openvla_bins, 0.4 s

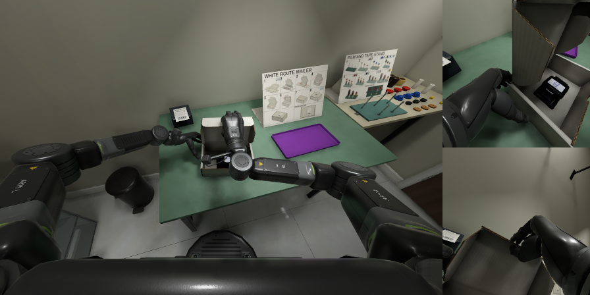R 11 -100 597, -16 -31 94, -1 -95 -31, 8, tips 15 34 123, 21 56 127, 4 58 126, -13 58 123, -28 88 109. L -93 8 737, 59 68 44, -40 72 -57, 89, tips 15 5 125, 21 -98 126, 4 -99 125, -13 -99 121, -27 -96 107. Base. Head 0 52. Camera 644, 0 -62 -79

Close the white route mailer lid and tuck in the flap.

128 125 97 72 128 127 149 128 107 129 128 146 125 128 147 128 128 146 127 128 140 123 128 128 128 128 128 128 234 128 128 128 128 128 128 128 128 128 128 128 128 128 128 128 128 128 128 128 128
